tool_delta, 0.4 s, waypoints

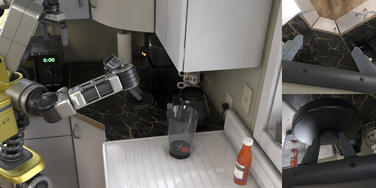R -11 778 1366, 60 80 -3, 5 -1 100, 42. L -366 485 1330, 0 100 0, -81 0 59, 110. Camera 948, 0 49 87, 100 0 0

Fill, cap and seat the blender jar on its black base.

R413439481510500512490 L500500500
